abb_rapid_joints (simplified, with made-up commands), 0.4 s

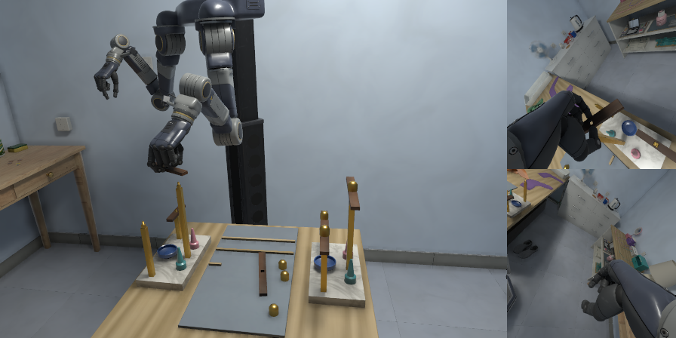R joints 83 36 -39 124 69 -115 -25, 331 -328 400, -1 0 -100, 86 50 -1, 15, tips 15 26 124, 15 68 125, 6 43 74, -10 41 66, -21 39 59. L joints 70 10 -24 115 20 -90 -22, 370 429 279, 0 1 -100, -95 -31 0, 7, tips 18 -31 107, 18 -61 108, 7 -44 64, -10 -42 57, -22 -41 52. Torso joints 740. Base. Camera 652 1322 605, -49 -80 -34, -84 54 -5
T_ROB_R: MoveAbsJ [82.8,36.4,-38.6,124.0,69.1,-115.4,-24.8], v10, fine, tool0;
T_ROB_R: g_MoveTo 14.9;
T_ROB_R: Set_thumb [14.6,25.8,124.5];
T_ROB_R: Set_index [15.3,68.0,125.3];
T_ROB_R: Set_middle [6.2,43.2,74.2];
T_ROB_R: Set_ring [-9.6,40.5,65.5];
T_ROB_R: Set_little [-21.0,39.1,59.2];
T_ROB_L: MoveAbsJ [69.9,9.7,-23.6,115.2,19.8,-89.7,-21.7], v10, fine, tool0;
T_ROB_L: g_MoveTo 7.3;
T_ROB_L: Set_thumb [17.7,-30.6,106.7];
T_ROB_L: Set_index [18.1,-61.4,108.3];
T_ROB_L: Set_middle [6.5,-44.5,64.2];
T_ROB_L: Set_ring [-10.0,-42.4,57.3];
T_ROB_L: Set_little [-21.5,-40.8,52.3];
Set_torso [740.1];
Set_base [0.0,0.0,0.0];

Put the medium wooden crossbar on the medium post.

T_ROB_R: g_MoveTo 15.0;
T_ROB_R: Set_index [15.2,67.6,125.3];
T_ROB_R: Set_middle [6.1,43.3,74.5];
T_ROB_R: Set_ring [-9.7,40.6,65.0];
T_ROB_R: Set_little [-21.5,39.1,58.6];
T_ROB_L: MoveAbsJ [71.9,21.2,-26.8,102.0,34.0,-90.3,-34.5], v150, fine, tool0;
T_ROB_L: g_MoveTo 0.0;
T_ROB_L: Set_thumb [17.5,-33.0,105.3];
T_ROB_L: Set_index [19.0,-57.0,106.6];
T_ROB_L: Set_ring [-10.1,-42.6,57.1];
T_ROB_L: Set_little [-21.2,-40.8,52.3];
